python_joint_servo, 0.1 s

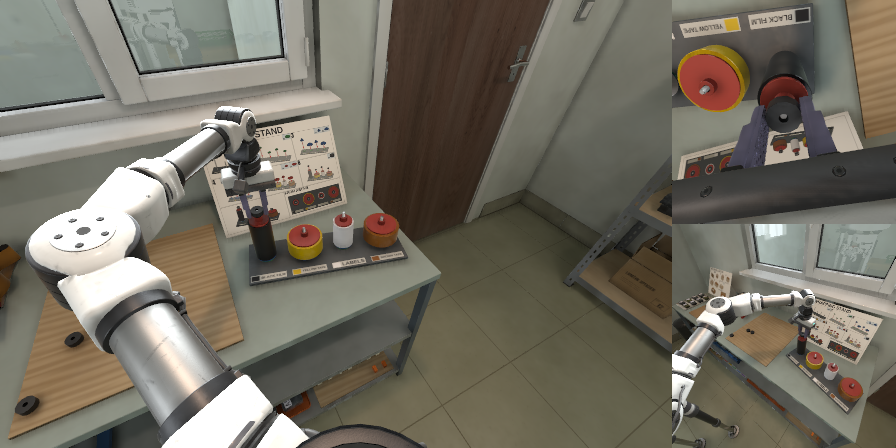R joints -67 102 97 72 76 87 -34, 771 323 185, 1 -1 -100, -51 86 -1, 31. Torso joints 581. Base. Camera 252 16 659, 72 15 -67, 20 -98 0
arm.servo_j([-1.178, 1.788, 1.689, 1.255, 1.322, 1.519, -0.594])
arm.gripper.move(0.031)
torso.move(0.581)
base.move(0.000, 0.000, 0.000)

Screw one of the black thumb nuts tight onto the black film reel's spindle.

arm.servo_j([-1.191, 1.766, 1.656, 1.264, 1.350, 1.535, -0.080])
arm.gripper.move(0.026)
